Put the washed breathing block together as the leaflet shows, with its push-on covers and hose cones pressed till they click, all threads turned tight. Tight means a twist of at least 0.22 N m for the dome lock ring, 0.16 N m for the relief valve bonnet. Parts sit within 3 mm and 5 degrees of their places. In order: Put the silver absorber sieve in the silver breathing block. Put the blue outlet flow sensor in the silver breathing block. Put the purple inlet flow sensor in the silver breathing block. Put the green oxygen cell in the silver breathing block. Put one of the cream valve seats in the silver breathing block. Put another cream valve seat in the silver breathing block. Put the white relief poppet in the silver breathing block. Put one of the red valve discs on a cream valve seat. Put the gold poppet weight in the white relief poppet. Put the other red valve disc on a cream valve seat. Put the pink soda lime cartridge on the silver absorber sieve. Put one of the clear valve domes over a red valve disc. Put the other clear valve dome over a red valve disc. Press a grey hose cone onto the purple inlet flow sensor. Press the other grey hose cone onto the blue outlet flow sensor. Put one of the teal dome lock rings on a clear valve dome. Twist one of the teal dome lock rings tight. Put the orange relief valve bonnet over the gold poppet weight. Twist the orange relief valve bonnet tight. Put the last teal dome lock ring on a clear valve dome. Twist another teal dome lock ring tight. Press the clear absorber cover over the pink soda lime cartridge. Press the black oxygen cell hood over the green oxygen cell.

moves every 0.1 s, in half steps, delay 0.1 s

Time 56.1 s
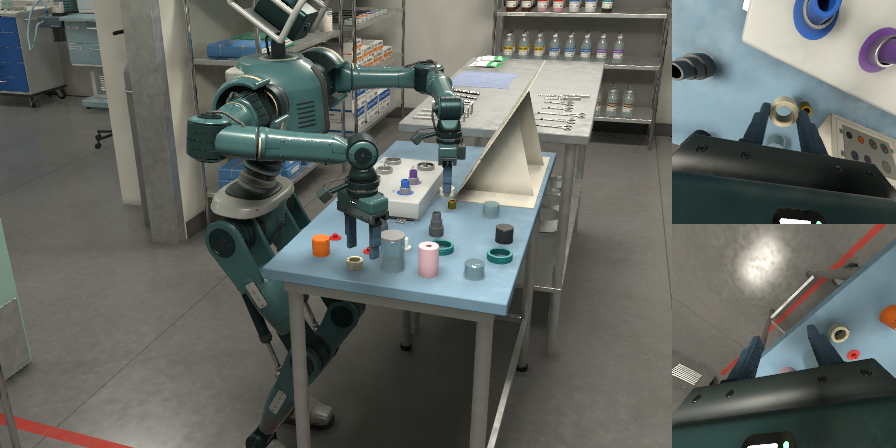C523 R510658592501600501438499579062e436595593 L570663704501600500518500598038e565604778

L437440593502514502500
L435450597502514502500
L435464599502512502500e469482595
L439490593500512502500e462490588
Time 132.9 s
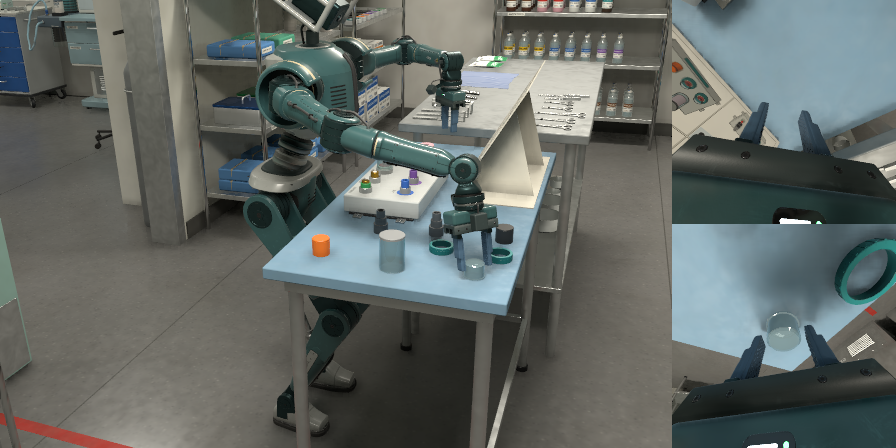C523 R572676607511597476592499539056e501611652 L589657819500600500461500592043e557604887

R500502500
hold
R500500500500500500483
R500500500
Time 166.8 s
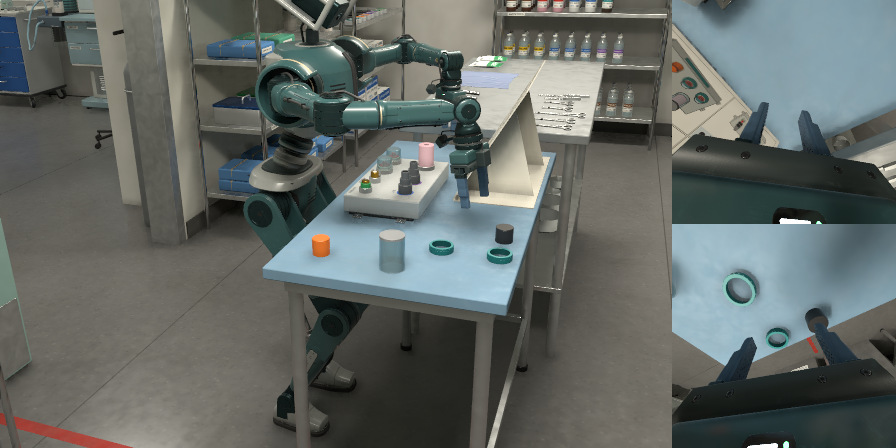C523 R580654645515598488564499577082e498600651 L589656819500600500461500592043e557603887

R541546432494526494500
R533536450494516496500
R524528465496508498500
R513524483
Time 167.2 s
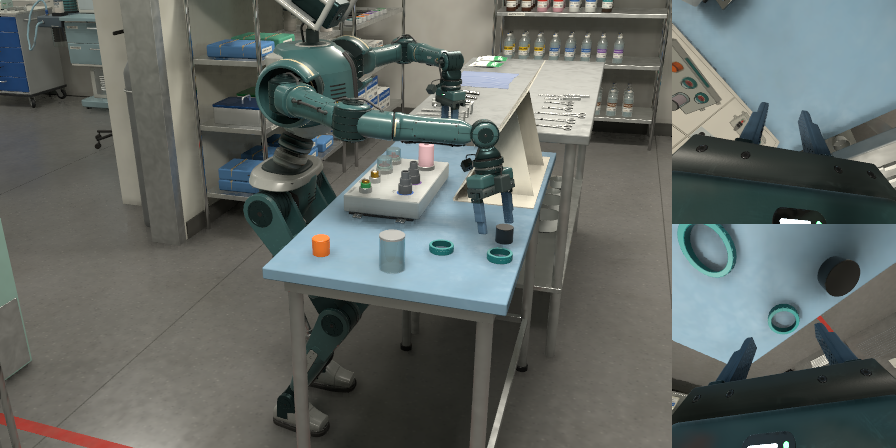C523 R589663630515597482578499563082e509605656 L589656819500600500461500592043e557603887

R504522496
R502514500
R500508500
hold
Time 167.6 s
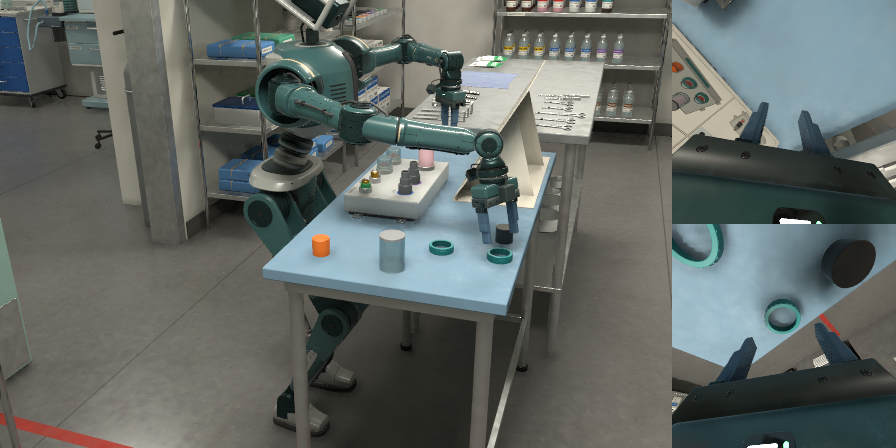C523 R591668627516597481579499562082e511607658 L589656819500600500461500592043e557603887

hold
hold
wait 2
R502514500
R502528500
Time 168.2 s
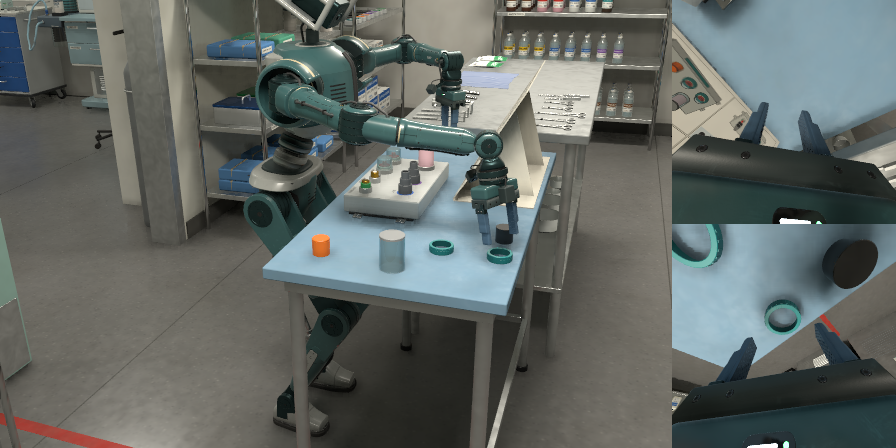C523 R590668627516597481579499562082e511607658 L589656819500600500461500592043e557603887

R502538500
R500540500500500500487
R500536500
R500526500
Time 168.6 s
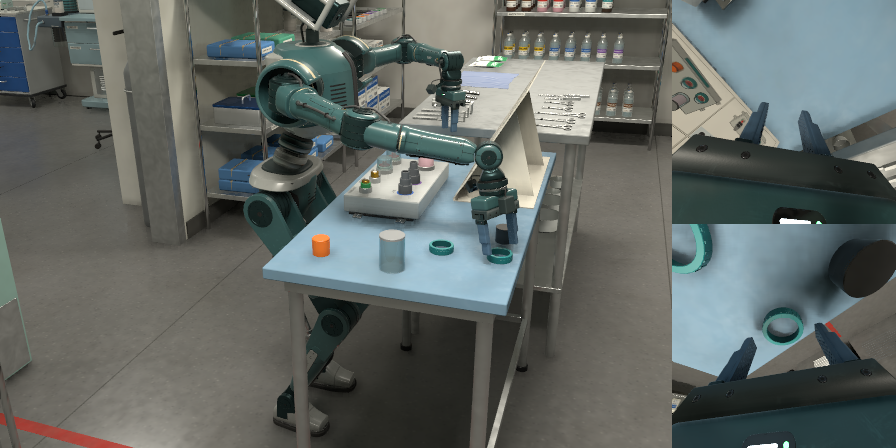C523 R591676627515597481579499562079e512611660 L589656819500600500461500592043e557603887

R500516502
R500508500
hold
hold
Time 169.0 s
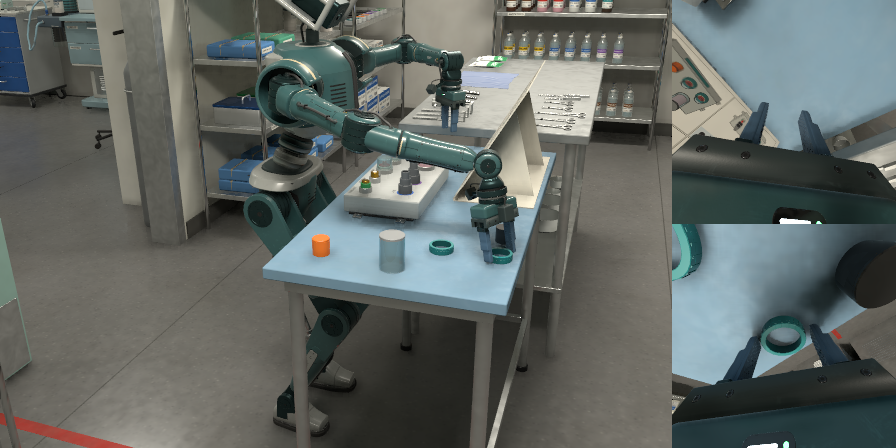C523 R591680627515597481579499562069e513613660 L589656819500600500461500592043e557603887

R500500500500500500484
hold
hold
hold
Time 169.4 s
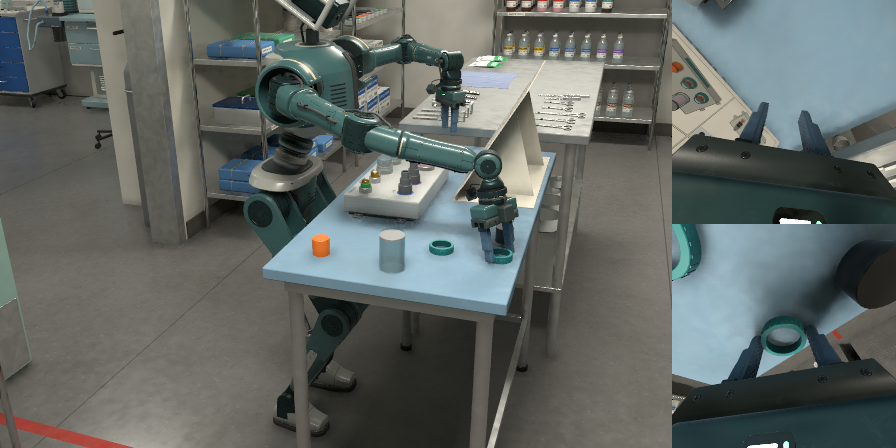C523 R591680627515597481579499562057e513613660 L589656819500600500461500592043e557603887

hold
R500500500500500500495
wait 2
R500478504
R499456512500498500500
R496442538500488500500
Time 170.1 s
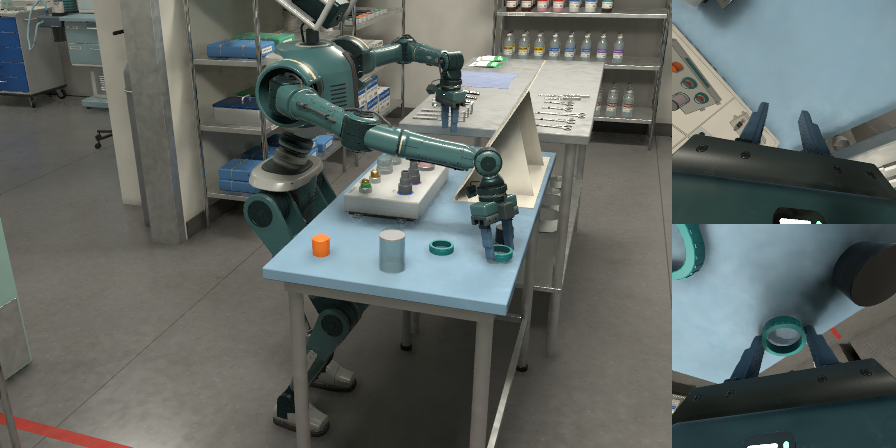C523 R591677628516597481578499562057e512612660 L589656819500600500461500592043e557603887

R493442568500480500500
R491444592500476500500e473462479
R491450606500472502500
R488456614502472502500
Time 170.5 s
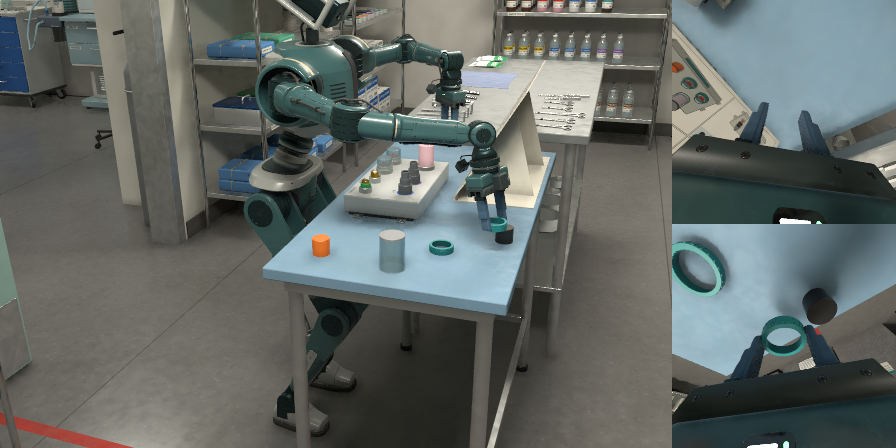C523 R589664644519597483568500573057e506605655 L589656819500600500461500592043e557602887

R488464616502472500500
R488466618502472500500
R488468620500472502500
R490472622500472502500
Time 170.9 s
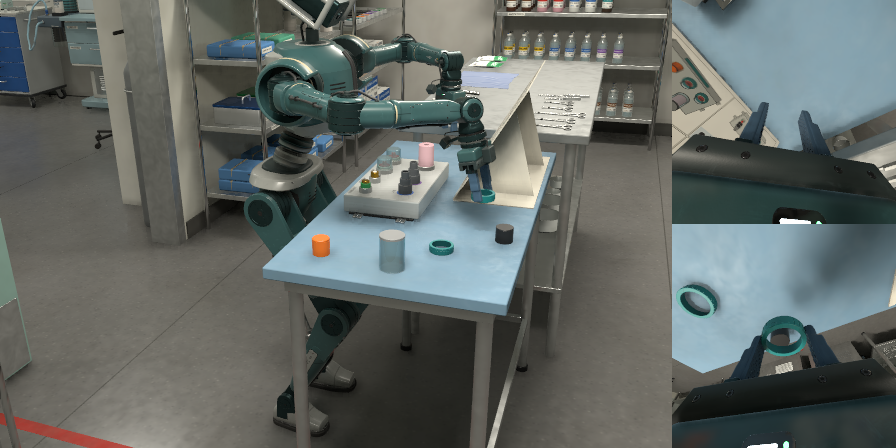C523 R587656669521597487551500586057e505600654 L589656819500600500461500592043e557602887

R488474620502472500500
R488474620502472500500
R486476619500472500500
R488478620500472500500e540482534
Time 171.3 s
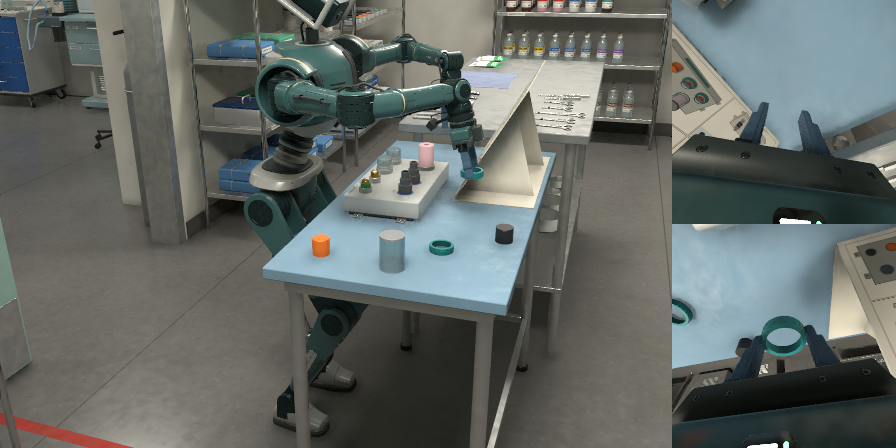C523 R585650696523597492532500595057e510598658 L589656819500600500461500592043e557602887

R488478620502472500500e544482540
R486480619502472502500e546486544
R486480619500472500500e548486550
R486484621500472500500e549486558
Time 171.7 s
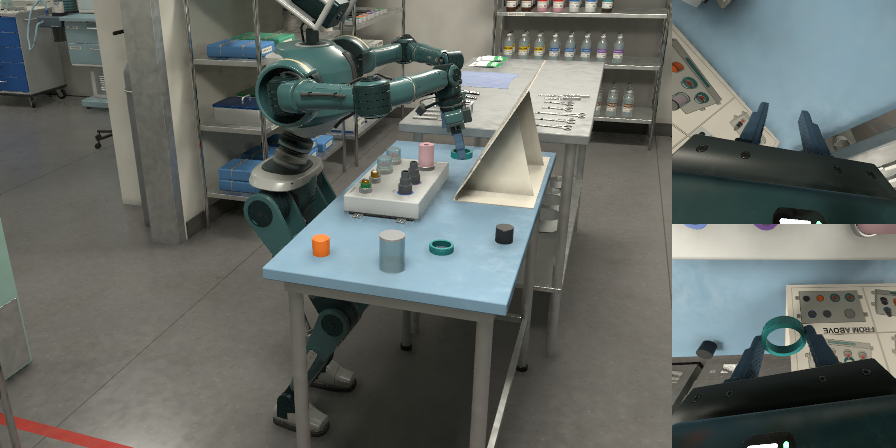C523 R582646722524597497511500599057e520594666 L589656819500600500461500592043e557603887

R486484619502472500500e547490562
R489484610502474500500e541488562
R489488598502478500500
R490494576500486500500
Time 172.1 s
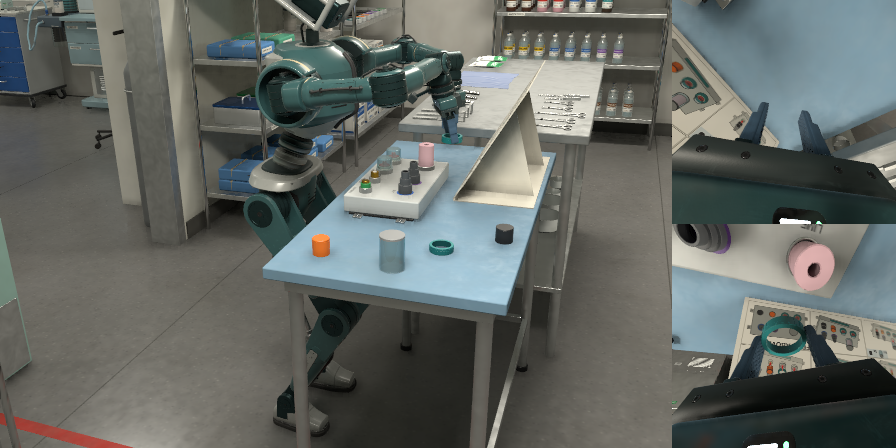C523 R580642747524597502490500600057e530591680 L589656819500600500461500592043e557603887

R493496554
R497498528
hold
hold
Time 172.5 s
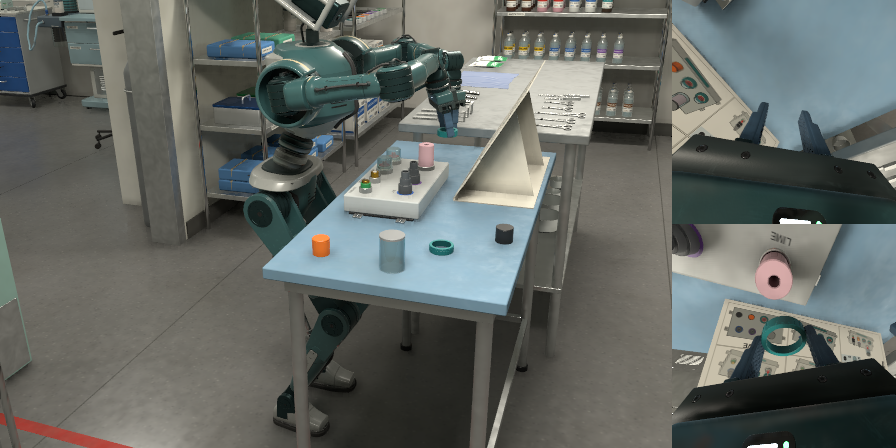C523 R579642757524597503486501599057e535590688 L589656819500600500461500592043e557603887

hold
B499500500
B492500500
B478500500
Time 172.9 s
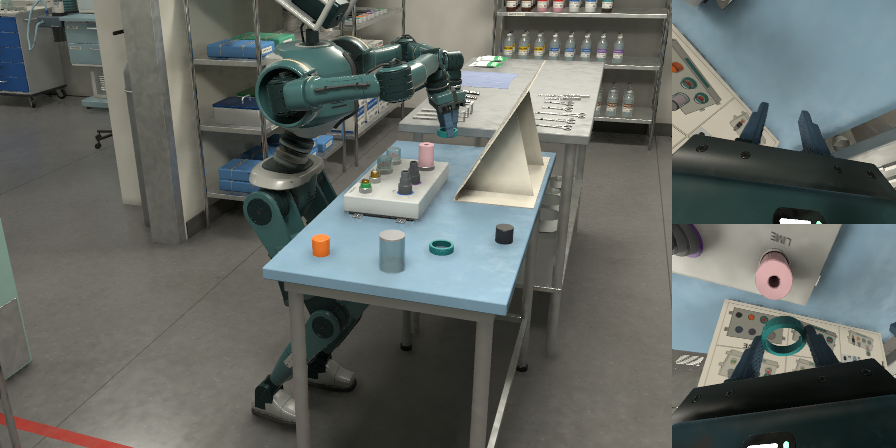C523 R578642757524597503486500599057e535590688 L588656819500600500461500592043e557603887

B463499500
B451499500
B445499500
B444499500
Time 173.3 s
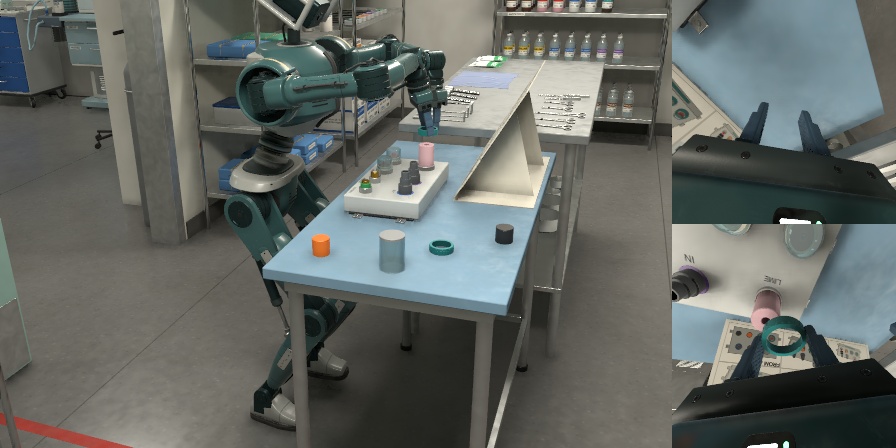C523 R562642763524597503486500599057e521590694 L572656825500600500461500592043e544603893

B448499500
B457499500
B470500500
B486500500
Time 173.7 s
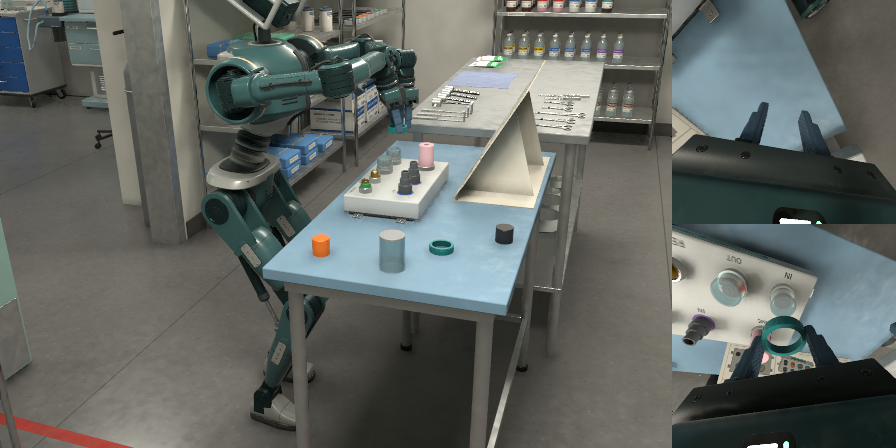C523 R542642771524597503486501599057e500590702 L552656833500600500461500592043e522603901

hold
hold
hold
hold
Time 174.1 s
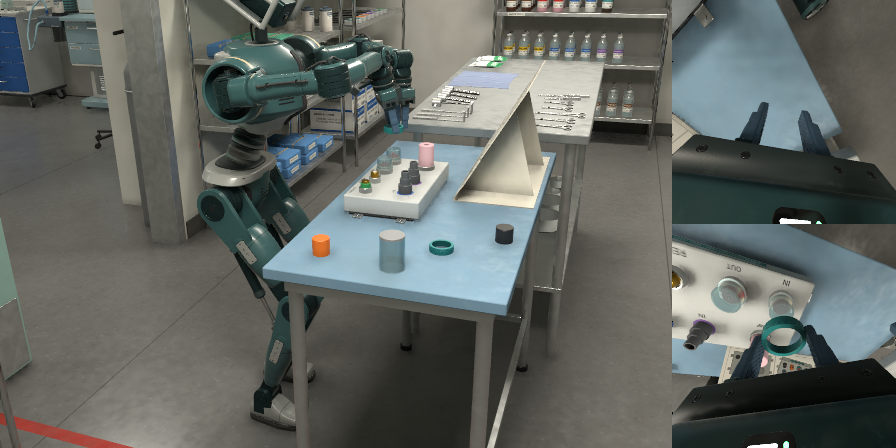C523 R541642771524597503486500599057e496590703 L551656834500600500461500592043e519603902

hold
hold
R500520500
R500538500
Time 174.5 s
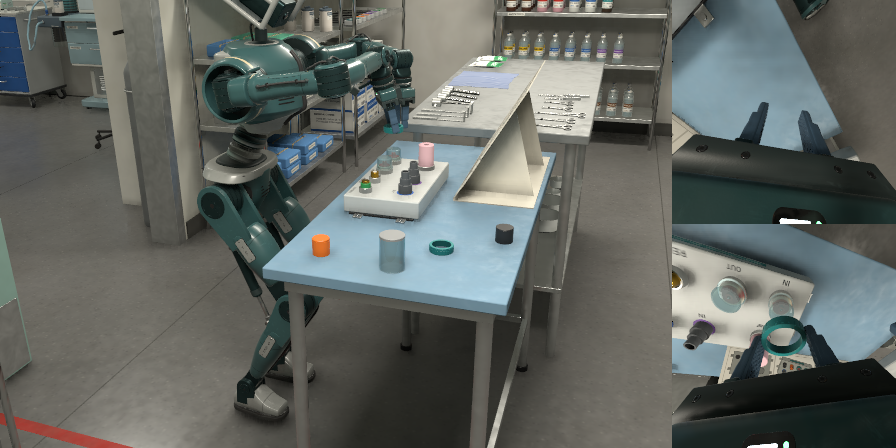C523 R540642771524597503486500599057e497590703 L551656834500600500461500592043e519603902

R500542500
R500534500
R500528502
R500522502
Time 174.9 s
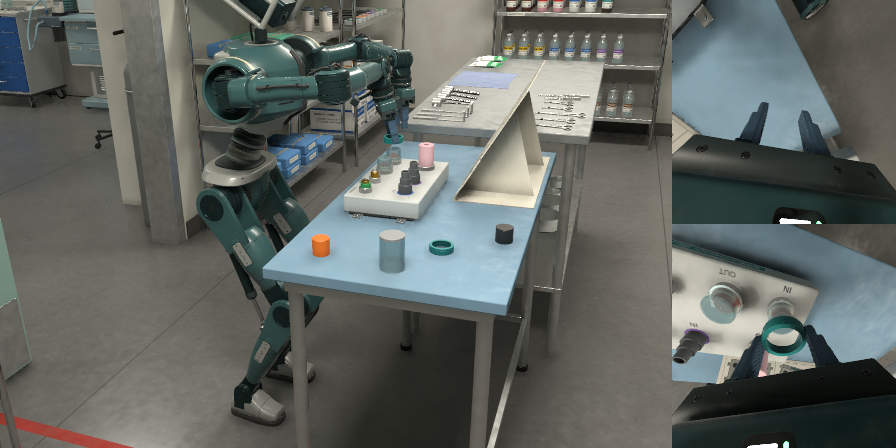C523 R540651772524597503486500599057e497594703 L550656834500600500461500592043e519603902

R500512500
R500506500
hold
hold
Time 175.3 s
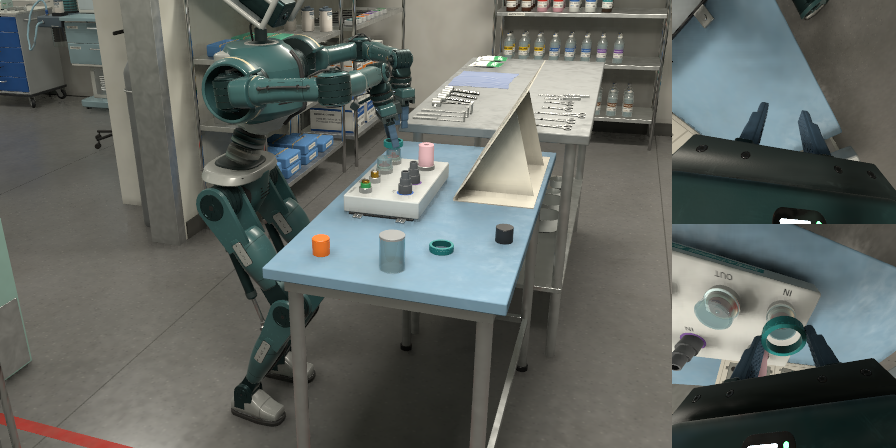C523 R540653772524597503486500599057e497596703 L550656834500600500461500592043e519603902

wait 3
R500502498
R500506496
R500510494
R500510496
R500510500
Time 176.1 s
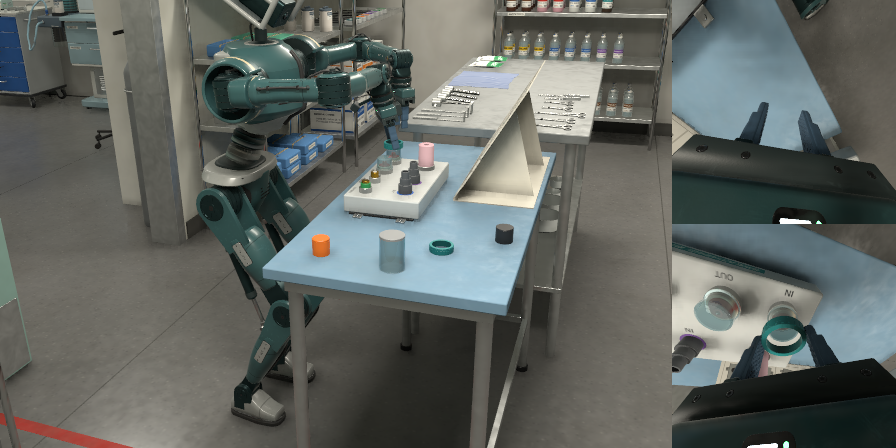C523 R540655771524597503486500599057e497596702 L550656834500600500461500592043e519603902

R500510500
R500510500
R500508500
R500508500
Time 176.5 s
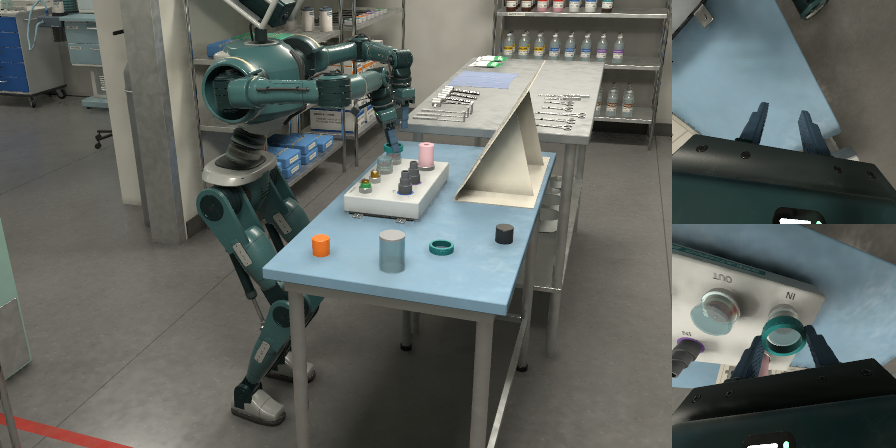C523 R541657771524597503486500599057e497598702 L550656834500600500461500592043e519603902

R500510500
R500512500
R500510500
R500510500
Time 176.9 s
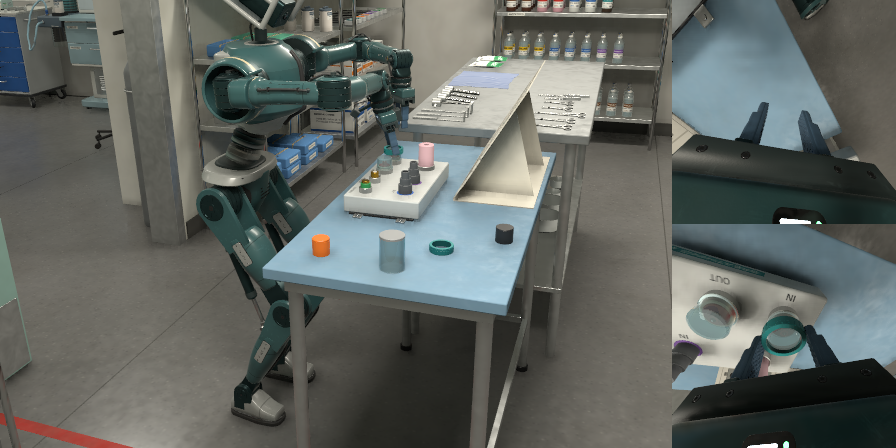C523 R540659771524597503486500599057e497599702 L550656834500600500461500592043e519603902

R500510500
R500510500
R500510500
R500510500
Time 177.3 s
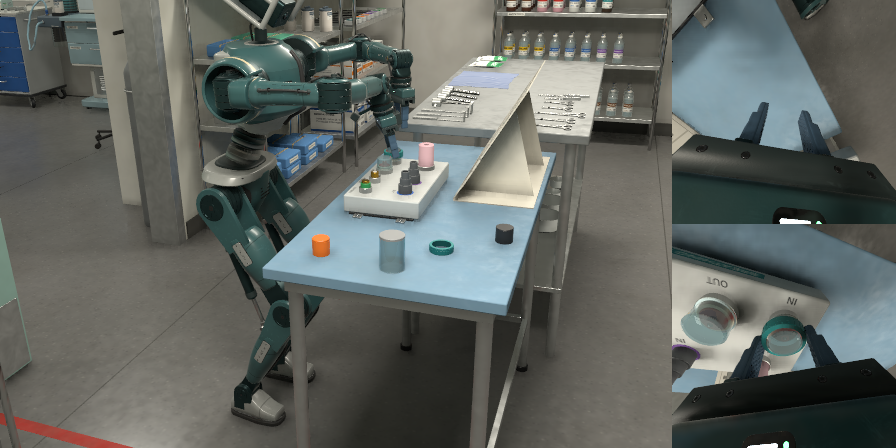C523 R540661771524597503486500599057e497600702 L550656834500600500461500592043e519603902

R500510500
R500510500
R500510500
R500510496498500500506
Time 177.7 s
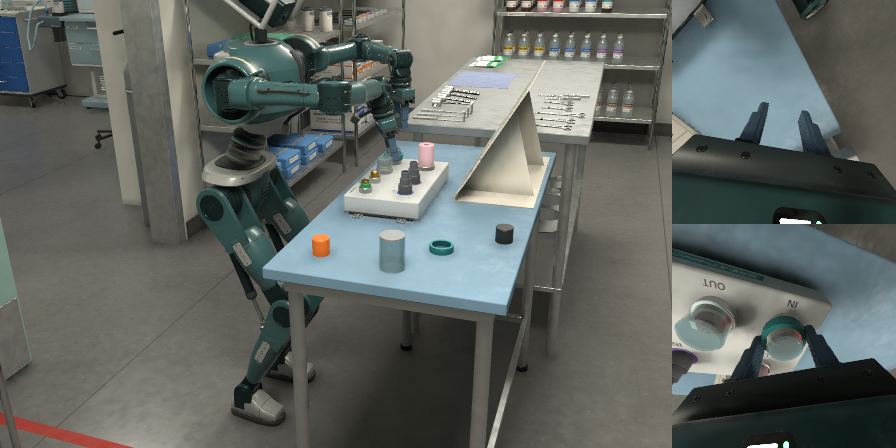C523 R540663771524597504486500599057e497601703 L550656834500600500461500592043e519603902

R500500500500500500500
R500500498
hold
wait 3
R500500498498500500510
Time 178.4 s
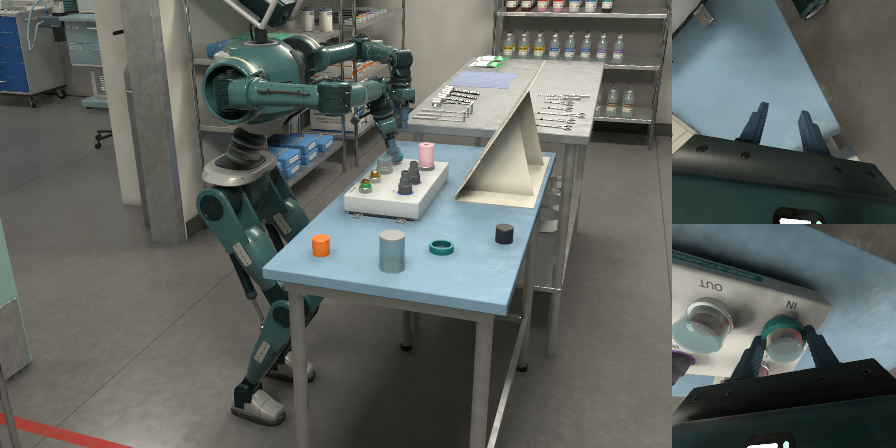C523 R541664771524597504486499599057e497602702 L550656834500600500461500592043e519603902

hold
hold
hold
R500500500500500502500
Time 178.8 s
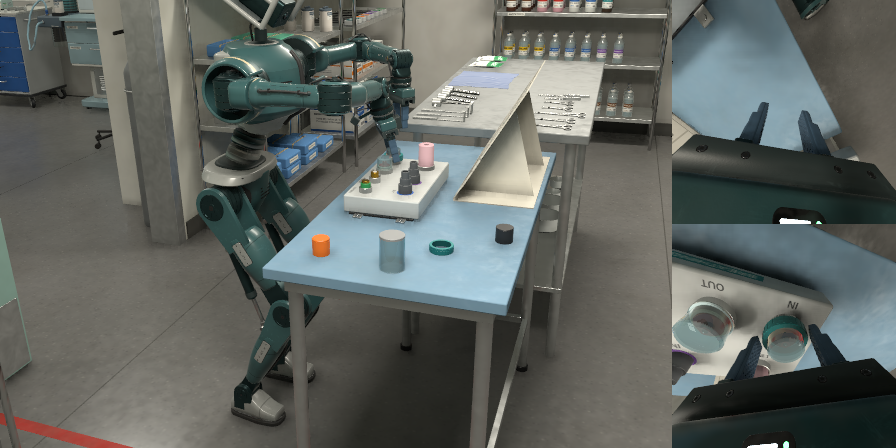C523 R541664771524597503486500599067e497601703 L550656834500600500461500592043e519603902

R500500500497500512500
R500502500497500522500
R498502500497500528500
R498502500497500528500
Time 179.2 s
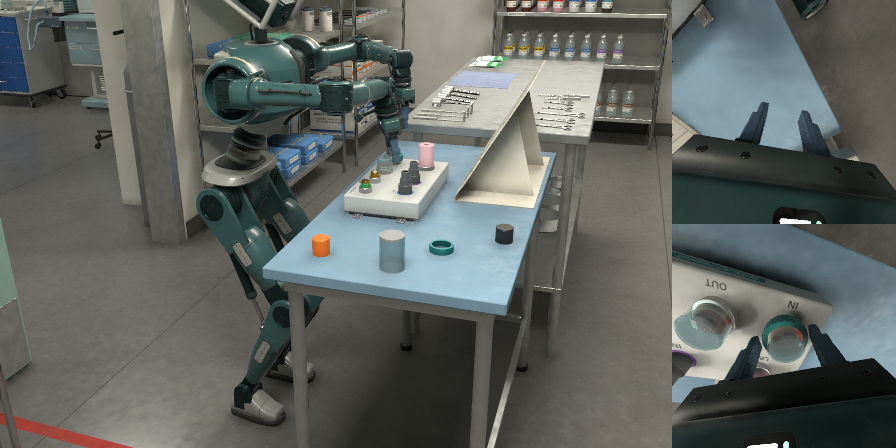C523 R541664771513599502486500599067e498602705 L550656834500600500461500592043e519603902

R498500500497500518500
R498500500498500510500
hold
hold
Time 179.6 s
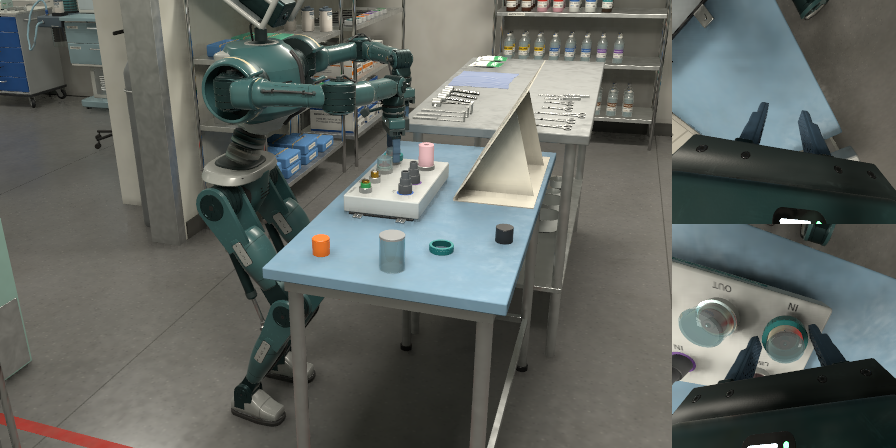C523 R540664771500600500486500599067e500603709 L550656834500600500461500592043e519603902

hold
R500500500500500500486
hold
hold
hold
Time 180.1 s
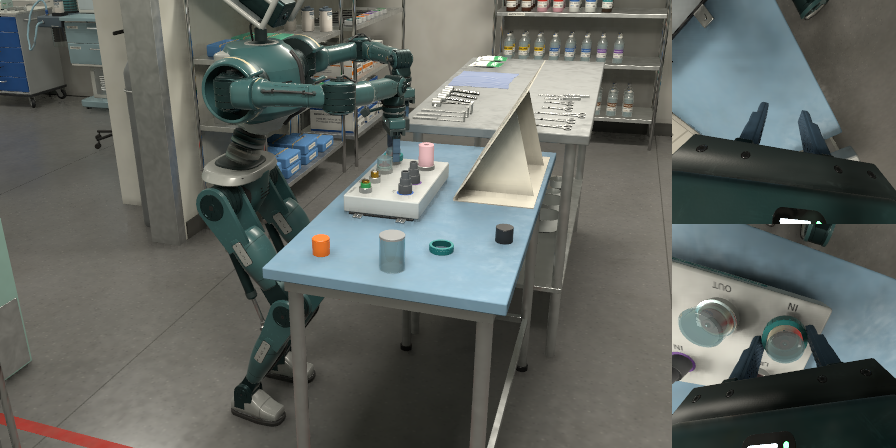C523 R540664771500600500486500599057e500603709 L550656834500600500461500592043e519603902

hold
hold
R500502498
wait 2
R500502498500544500500
R500502498500588500500
R500502498500604500500
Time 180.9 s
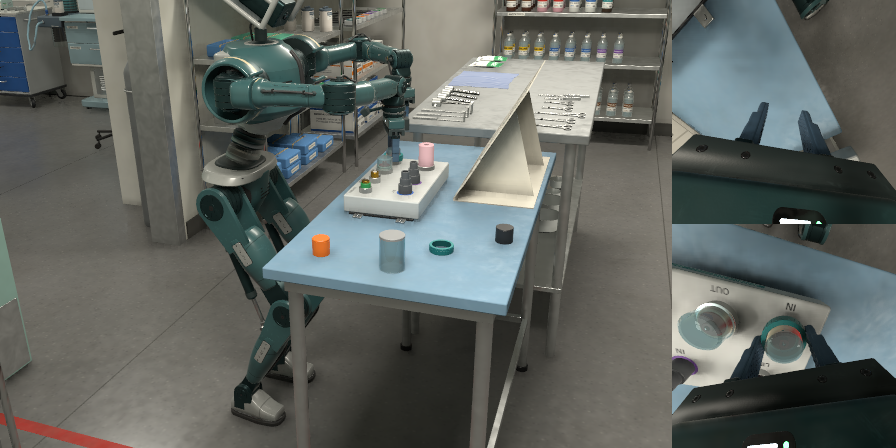C523 R540664771500600500499500600057e500603709 L550656834500600500461500592043e519603902

R500502498500604500500
R500502498498604500500
R500502498498604500500
R500502498500604500500
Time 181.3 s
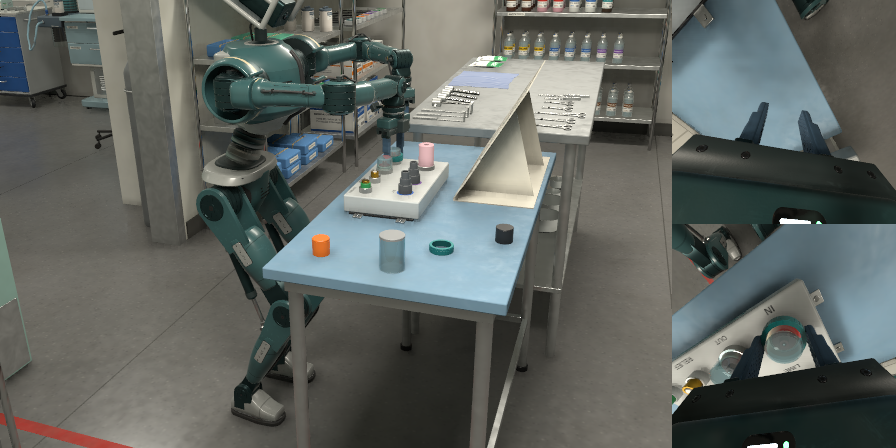C523 R540664771500600500570500571057e500603709 L550656834500600500461500592043e519603902

R500502498500604500500
R500502498500604500500
R500502498500604500500
R500502498500604500500
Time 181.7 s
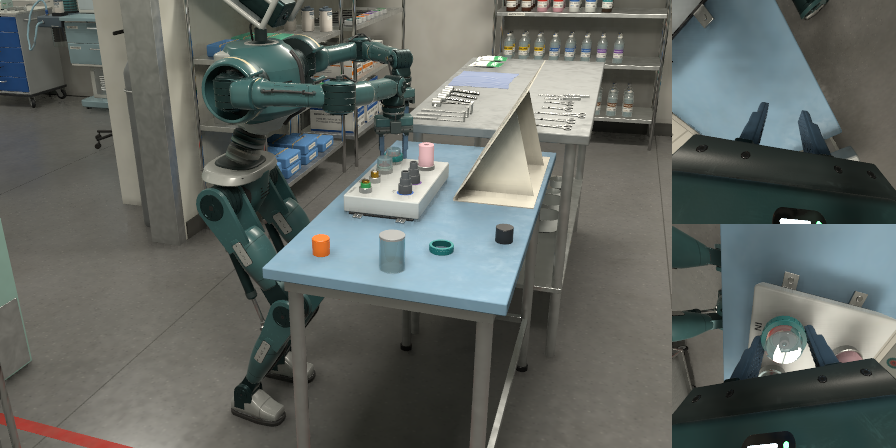C523 R540664771501600500600499500057e500602709 L550656834500600500461500592043e519603902

R500502498500604502500
R500502498500604502500e502492504
R500502498500604500500
R500502498500604500500
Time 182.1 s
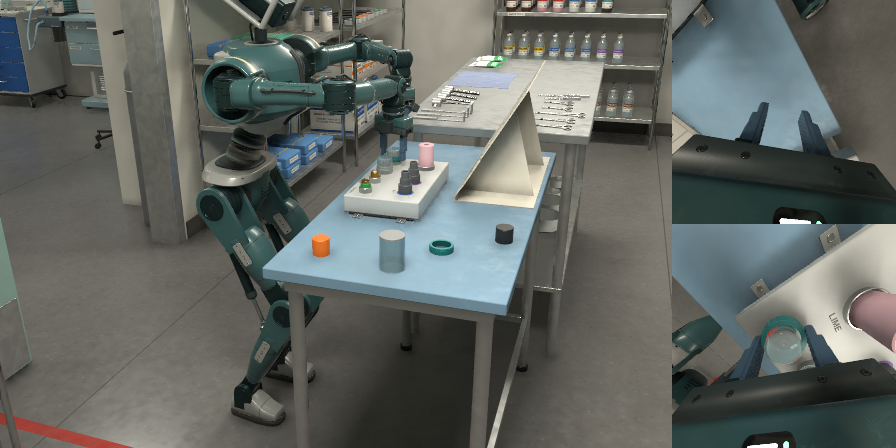C523 R540664771501600500571500429057e500602709 L550656834500600500461500592043e519603902

R500502498500604500500
R502502498500604500500
R502502498500604502500
R502502498500604500500
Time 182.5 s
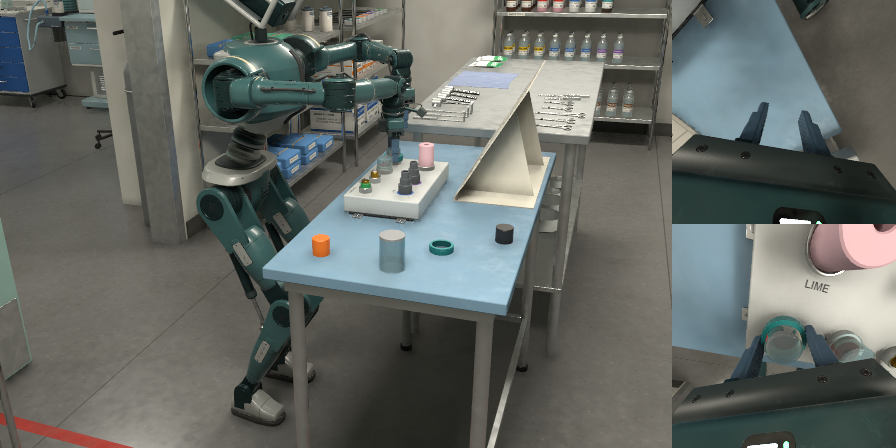C523 R540664771501600500499500400057e500601710 L550656834500600500461500592043e519602902

R502502498500606500500
R502502498500604500500
R502502498498604500500
R502502498498604500500
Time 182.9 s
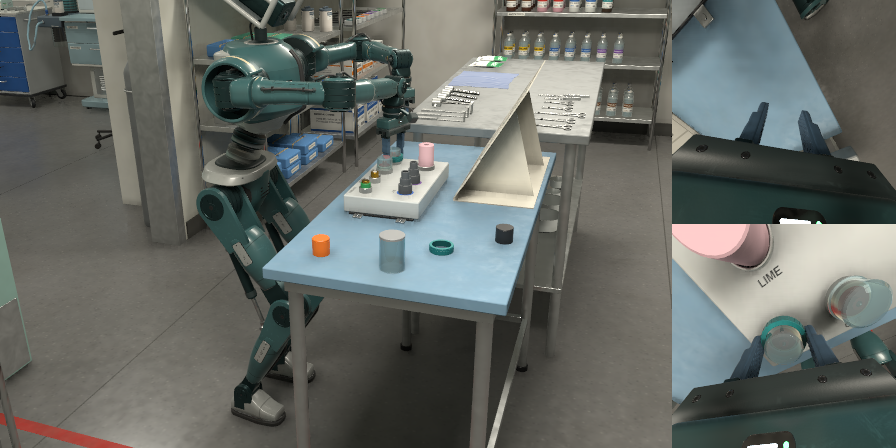C523 R540665771500600500428500430057e500601710 L550656834500600500461500592043e519602902

R500502498500604500500
R500502498500604500500
R500502498498596500510e500492502
R502502498500560500507
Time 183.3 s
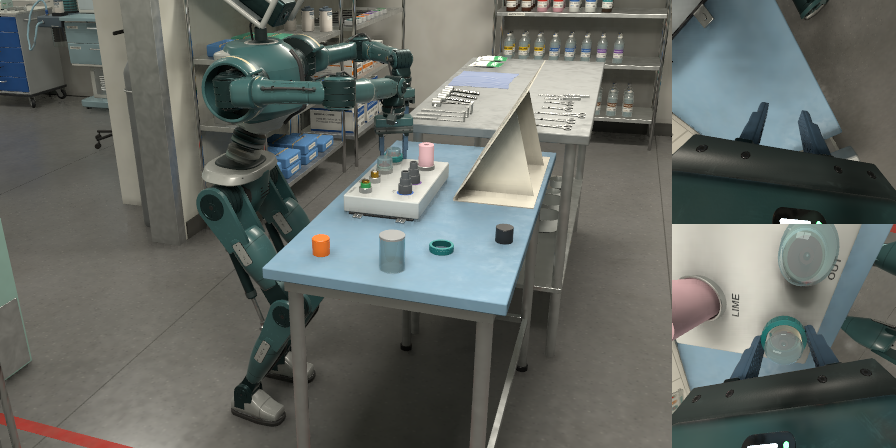C523 R540665771500600500400500502057e500600710 L550656834500600500461500592043e519602902

R502500498500522500500
hold
R500500502500492500500
R500500502500452500500
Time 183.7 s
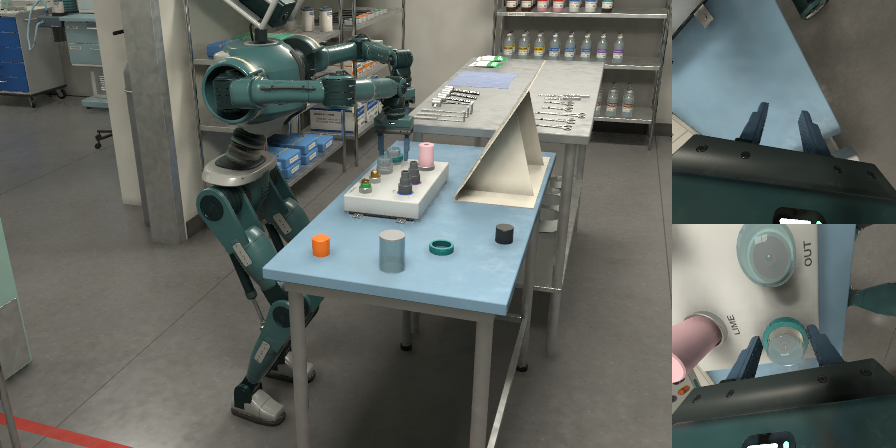C523 R540665771500600500404501529064e500599710 L550656834500600500461500592043e519603902

R500500500500412500500
R500500500500394500500
R500500500500392500500
R500500500500392500500
